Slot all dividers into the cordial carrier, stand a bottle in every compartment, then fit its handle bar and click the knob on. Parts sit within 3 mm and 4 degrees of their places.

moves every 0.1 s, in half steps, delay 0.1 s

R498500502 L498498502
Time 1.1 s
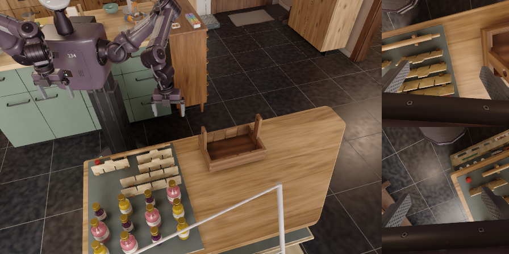C545 R347680477500600500600500494110e275592511 L463705470500600500600500494110e466617543

R498496502 L498494502
R498484502e502486498 L498484504e502486498
R498470502e502470498 L498472504e502472498
R496460504e502460498 L498460502e502462496
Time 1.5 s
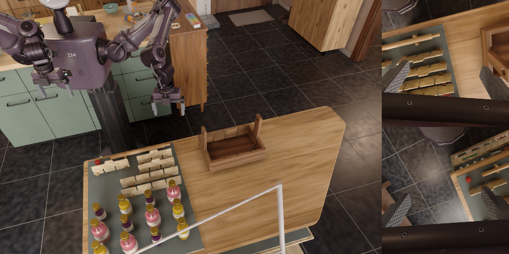C545 R347678477500600500600500494110e275591511 L463703470500600500600500494110e466616543

R496452504e502458502 L498450502e500456496
R498448502e502456504 L498446502e498456498
R498454502e504458500 L496452504e500458498
R498458502e504458498 L496458502e502460498
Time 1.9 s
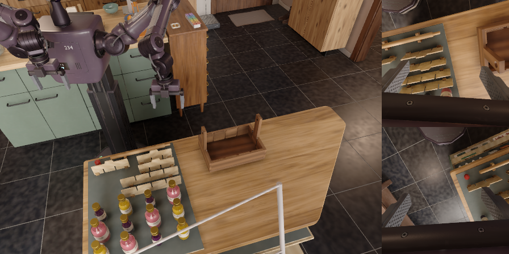C545 R347666477500600500600500494110e275580512 L463691471500600500600500494110e466605543

R498458502e504458498 L498458502e500458496
R498458502e502458498 L498456502e500458496
R498458504e502460498 L498458502e502460496
R496460504e502460498 L498460502e502462496
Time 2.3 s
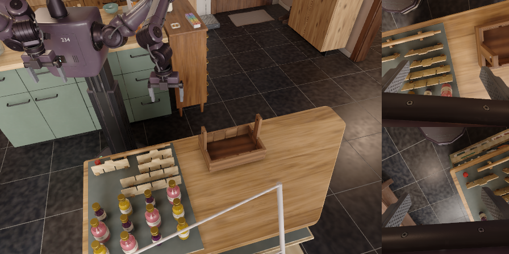C545 R347657477500600500600500494110e275570512 L463682470500600500600500494110e466595543

R496460504e502460498 L498460504e502462496
R498460502e504460498 L498458504e502460498
R498460502e504460498 L498458502e500460496
R498464502e504462496 L498462502e502462496
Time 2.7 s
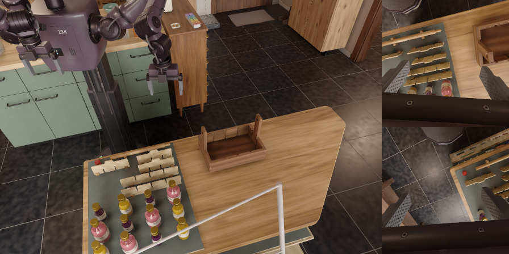C545 R347648477500600500600500494110e275562512 L464673470500600500600500494110e466586543

R498472502e504464492 L496472502e504466494
R498486504e504478492 L496486502e504480494
hold
hold
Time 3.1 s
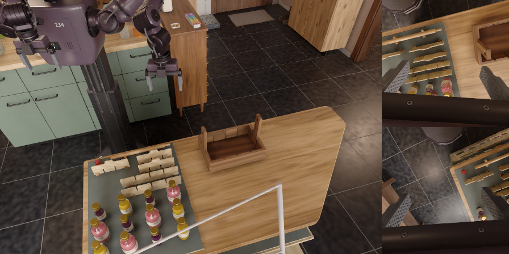C545 R347645477500600500600501494110e275557511 L463670470500600500600500494110e466582543

hold
hold
L498496504
B501502503
B502507509
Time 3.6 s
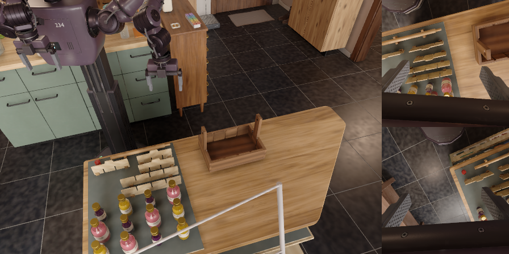C545 R347645477500600500600500494110e276557510 L463670470500600500600500494110e467582543

B504514518
B506521526
B508527534
B509532542
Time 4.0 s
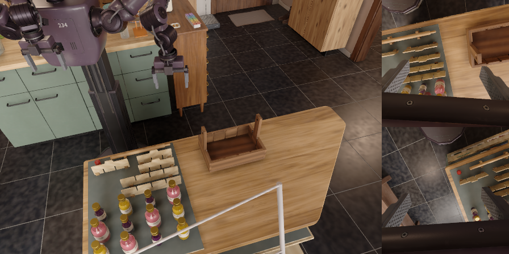C545 R357645475500600500600500501110e288557502 L474669475500600500600500501110e476582549

B510537549
R500498504 B511542554
B512546559
B512550564
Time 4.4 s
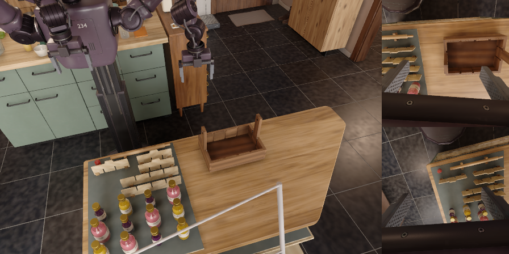C545 R383645472500600500599500514110e307557491 L499670488500600500599500514110e488582560

B513553568
B513555570
B513556572
B513556572
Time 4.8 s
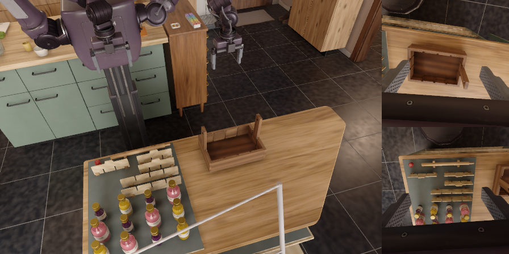C545 R428645475499600500593500537110e354557475 L537670518500600500593500536110e511582589

B514555571
B514554570
B513552567
B512550564
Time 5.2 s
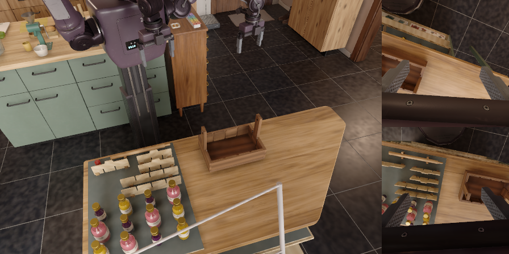C545 R463644486499600500584501554110e385557471 L561670548500600500584500553110e521582609

B512546560
B511542554
B510537548
B508532541
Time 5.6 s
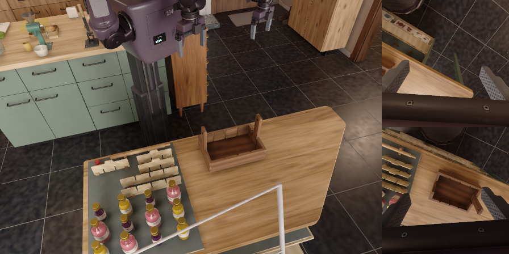C545 R497645504499600500572501570110e426557475 L581670586500600500572500569110e529582639

B507526534
B506520526
B504513518
B502507509
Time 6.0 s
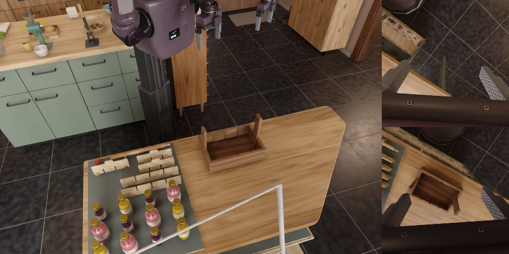C545 R511644515499600500565501576110e441557478 L587670604500600500565500576110e530582651

hold
hold
hold
hold
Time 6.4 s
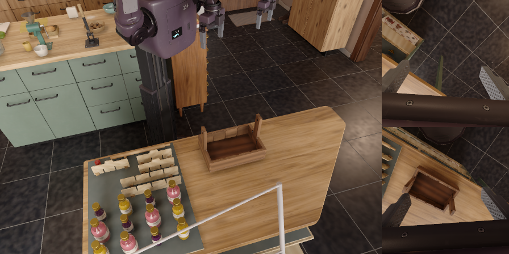C545 R512644516500600500564500577110e442557479 L587669606500600500564500577110e530582652

hold
hold
L498500500500502500500
L494502498498504500500
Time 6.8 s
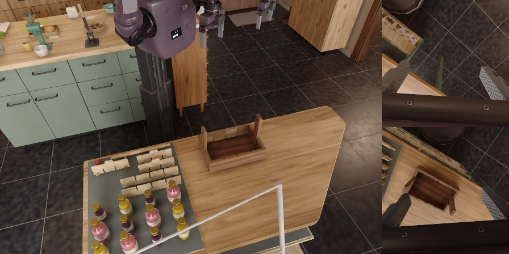C545 R512645516499600500564501577110e443557479 L587670606500600500564500577110e531582651

L494506498496510500500e502516510
L496512498492516500500
L498518496490520500500e507530518
L498526494488524500500e509538522
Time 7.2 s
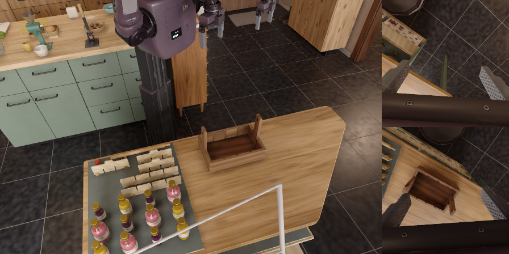C545 R512645516500600500564500577110e443557479 L587672606499600497570503572110e530584653

L498532490486530498500e511546522
L497536482484536499500e513552522
L495540474484542499500e517558519
L493542466484548495500e521562515
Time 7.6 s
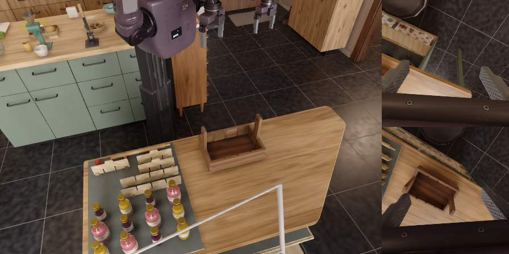C545 R512644516500600500564500577110e443557479 L587679603497599486584510553110e532594658

L490544456482556493500e524566511
L490546446482560493500e532566503
L490546438482564489500e536568495
L490544430482570487500e542562487
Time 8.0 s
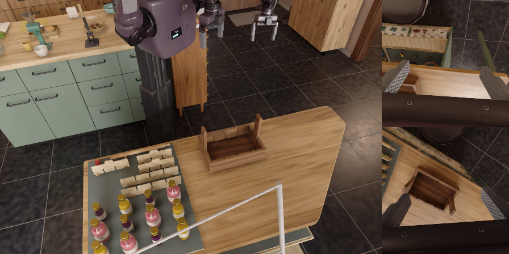C545 R512645516500600500564500577110e443557479 L586691592492596474599510507110e539612660

L489538424483574483500e547558476
L487534420485578478500e549550470
L489526420487580476500e553538464
L487522422489582474500
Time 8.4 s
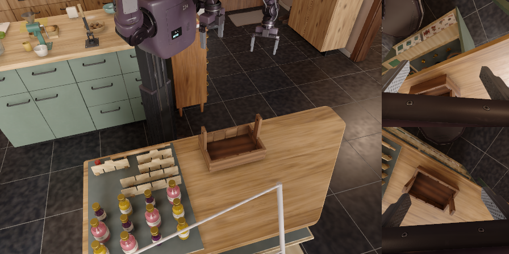C545 R512645516500600500564500577110e443557479 L585698577489594468590496458110e547620656

L489518426491582472500
L494512434495582470500e548518452
Re508496500 L500508442497580468500e546494448
Re506502500 L504502450499576468500e542480449
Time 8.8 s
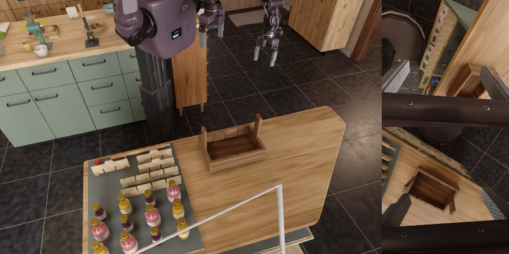C545 R512644516500600500564500577110e443556479 L583703561488595470545479414110e558626647

L510498454503582464500e540476445
L515494461507576466500e536472447
L515494473509564470500e526470455
L519490481509556472500e521472457
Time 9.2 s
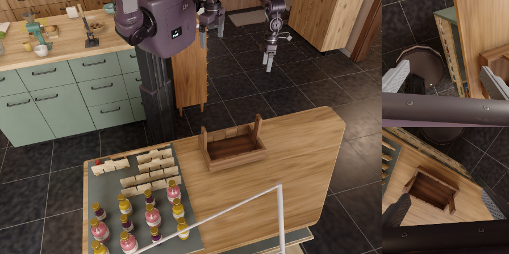C545 R512644516500600500564500577110e443556478 L586703552495597477487477404110e566621636

L522488487511550476500e517468465
L520488493511542480500e513468470
L518486495509536482500e509474472
L516488497508528486500e505478482
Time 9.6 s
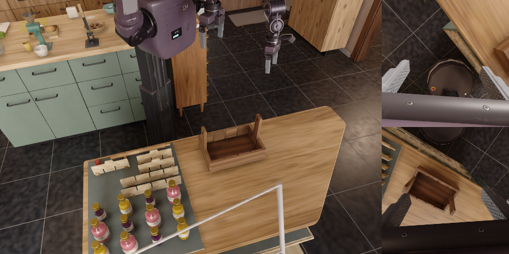C545 R512644516500600500564500577110e443557479 L591701549506599485448490415110e569615628

L512490500506520490500e504484486
L508492500506512492500
hold
hold
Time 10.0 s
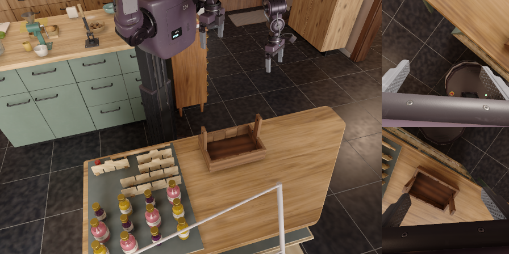C545 R512644516500600500564500577110e443557479 L595700548512599488434500425110e570611625

L496498500500500500500
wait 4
L494498498
hold
L494496500
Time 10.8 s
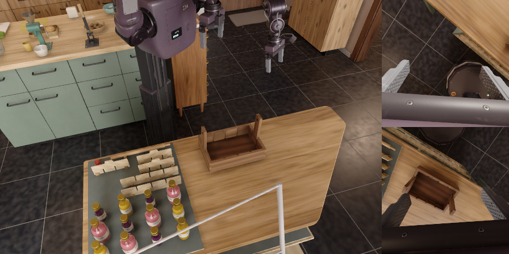C545 R512644516500600500564500577110e443557479 L595699548513599489433500425110e570611625

hold
hold
hold
R496500498500502500500
R498498498502506498500
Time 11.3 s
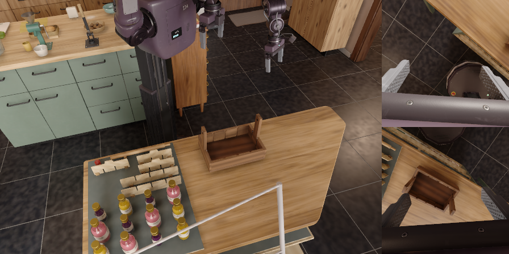C545 R512644516500600500564500577110e443557479 L594699548513599489433500425110e570611625

R502498496504510498500
R504498496506516496500
R508498494508524496500
R510496490510530496500
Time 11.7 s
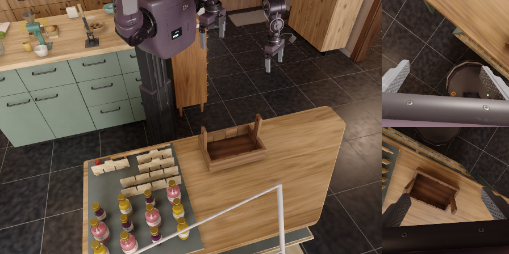C545 R513644515501600502570497571110e443558476 L594699548513599489433500425110e570611625

R512496488510536494500
R515498483512544494500
R515498481516550495500
R517498475518556495500
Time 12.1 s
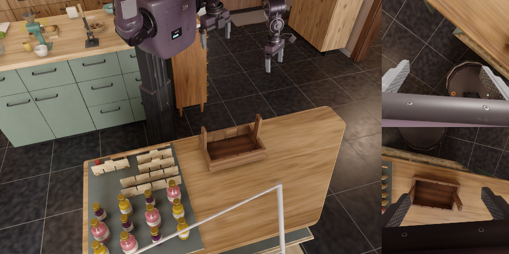C545 R517644513507599509587490549110e442562470 L594699548513599489433500425110e570611625

R519502469520560495500
R519504463522566497500
R519506457524572501500e490550444
R516512451528576503500
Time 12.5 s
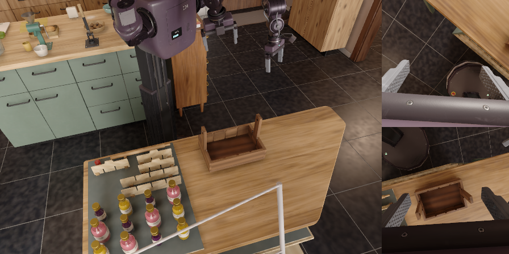C545 R522644506516597519599483503110e440569459 L594699548513599489433500425110e570611625

R514518443528582505500
R512522438530586509500
R508528434532590511500e476564455
R501534426532592513500e471568459
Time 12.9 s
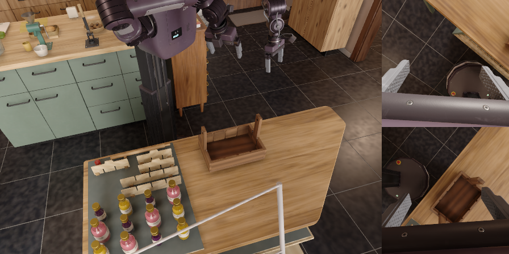C545 R526648494526593527581494442110e435581448 L594699548513599489433500425110e570611625

R493542420533596515500e467568465
R485550416535598519500e463566471
R477558415535598521500e459564477
R467564415533600521500e455562484
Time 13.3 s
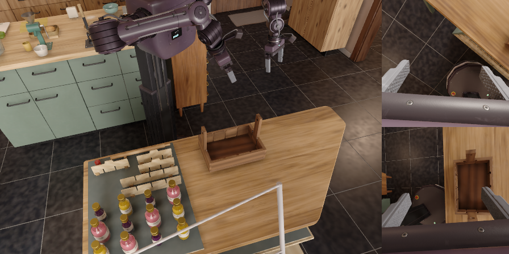C545 R526658477535589528521522405110e427596440 L594699548513599489433500425110e570611626

R457570415533600523500e454560490
R447574418533600525500e450556494
R437578420531598525500e450554500
R427578424527596525500
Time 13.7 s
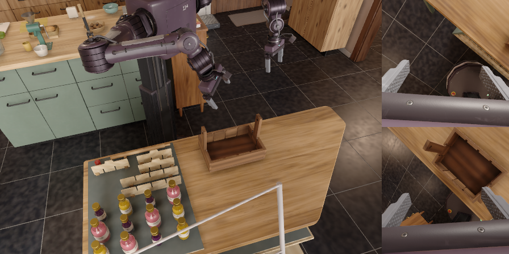C545 R517673458539590522446541427110e415610437 L594699548513599489433500425110e570611626

R418578431525596527500
R410576439523592525500
R404574445519590525500
R400570453517586525500
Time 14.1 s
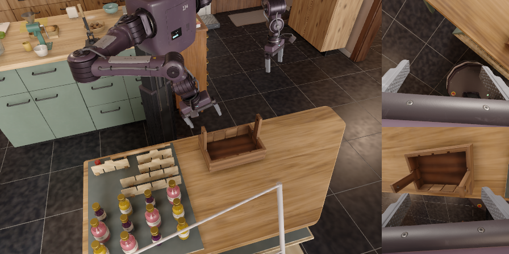C545 R500691442534593514407535492110e403619440 L594699548513599489433500425110e570611626

R399564459513580524500
R399558465511576524500
R399550471509572522500
R403544479505564520500
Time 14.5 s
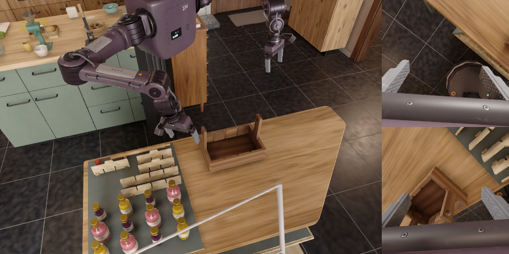C545 R475707431520598506420513558110e390624446 L594699548513599489433500425110e570611625

R407538485503558520500
R416530489501552518500
R426524491501546516500
R434520494500538514500
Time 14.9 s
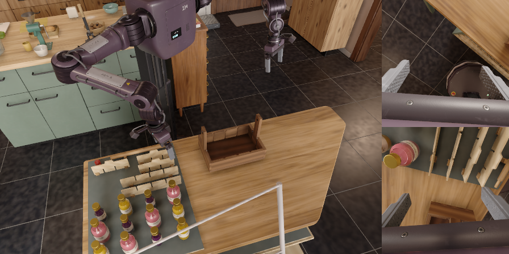C545 R458714427510600502447504585110e384625450 L594699548513599489433500425110e570611625

R446514496498530510500
R458510499498524508500
R470506501500516506500
R482502501500510504500
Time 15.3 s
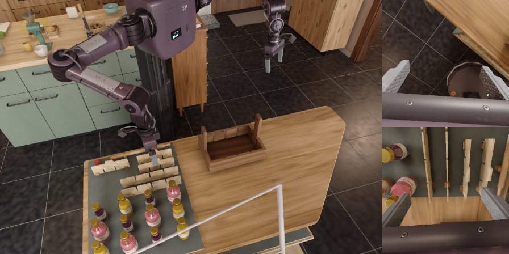C545 R446718426502600500470500595110e380626453 L594699548513599489433500425110e570611625

hold
R498498502
hold
hold
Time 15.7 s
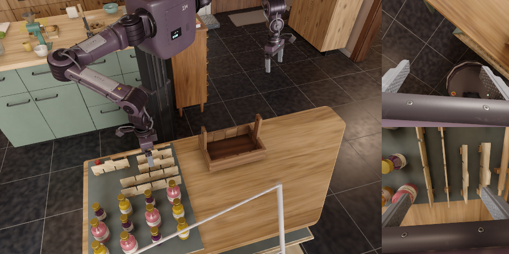C545 R443718426500600500474500597110e380626454 L594699548513599489433500425110e570611625

hold
hold
R498498504
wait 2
R498504502500500500460
R498512502500500500460
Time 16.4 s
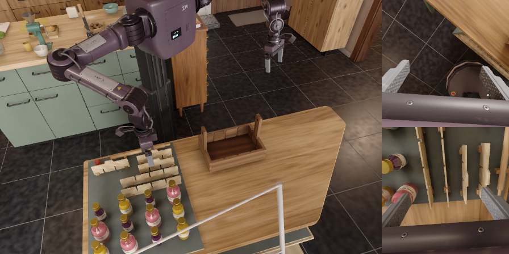C545 R443718426500600500474500597110e380626454 L594699548513599489433500425110e570611625

R498516502500500500460
R498516502
R498516502498500500460
R498516502498500500460
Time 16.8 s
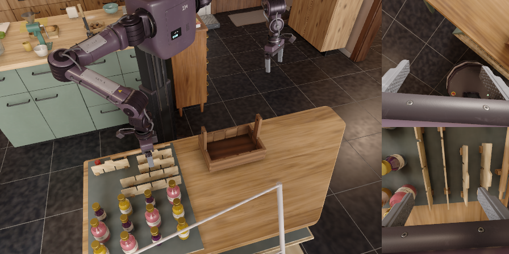C545 R443722426500600501474499597092e380626453 L594699548513599489433500425110e570611625

R500516504500500500460
R498516502500500500460
R498516502500500498468
R498516502
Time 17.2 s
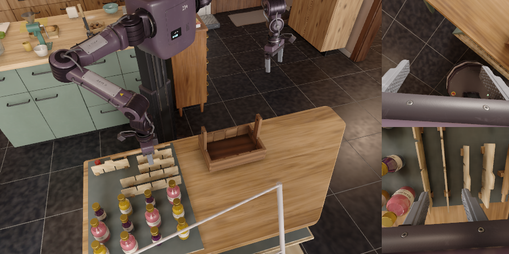C545 R443726426500600500474500597036e381626453 L594699548513599489433500425110e570611625

R498522502
R500532502
R500554502
R498576502
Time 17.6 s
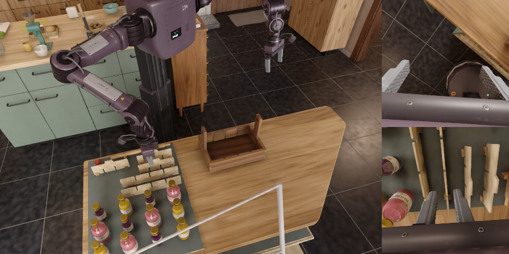C545 R443733426500600500474500597025e384626450 L594699548513599489433500425110e570611625

R498580502
R500572502
R498560502
R498546502
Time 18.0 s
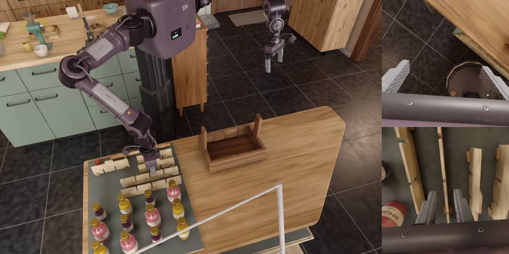C545 R443750426500600500474500597025e392630445 L594699548513599489433500425110e570611625

R498524502
hold
hold
hold
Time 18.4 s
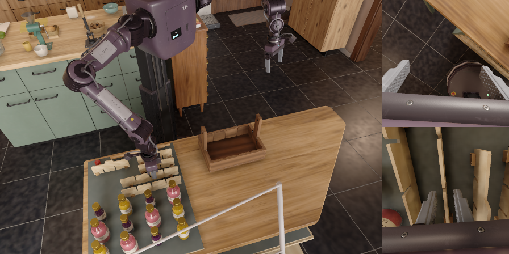C545 R443755426500600500474500597025e394631444 L594699548513599489433500425110e570611625

hold
R500498500
hold
hold
R500498502
